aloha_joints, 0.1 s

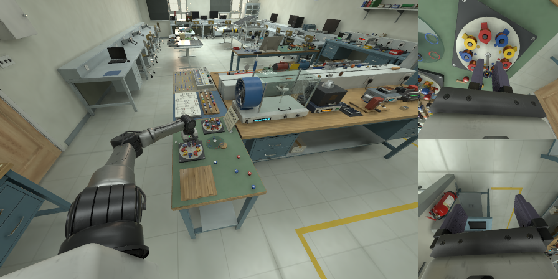R joints 10 112 4 107 115 -96 17, 363 -514 478, 0 0 -100, 0 100 0, 94. L joints -24 65 23 79 68 -83 73, 302 714 90, 1 0 -100, -100 -5 -1, 20. Torso joints 464. Base. Head 69 45. Camera 189 76 752, 25 67 -70, 93 -36 0
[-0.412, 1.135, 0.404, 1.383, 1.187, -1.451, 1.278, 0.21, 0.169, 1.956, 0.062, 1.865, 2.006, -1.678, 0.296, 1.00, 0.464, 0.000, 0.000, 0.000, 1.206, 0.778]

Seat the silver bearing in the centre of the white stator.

[-0.406, 1.129, 0.393, 1.379, 1.182, -1.443, 1.277, 0.00, 0.169, 1.956, 0.062, 1.864, 2.006, -1.678, 0.296, 1.00, 0.464, 0.000, 0.000, 0.000, 1.206, 0.778]
